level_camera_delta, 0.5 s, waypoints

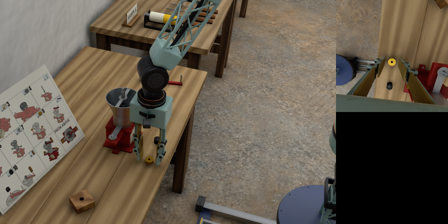R -1 1043 1097, 0 100 0, -96 0 29, 54. Camera 1078, 4 61 79, 100 -6 0

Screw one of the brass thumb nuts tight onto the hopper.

R500506500500500501466
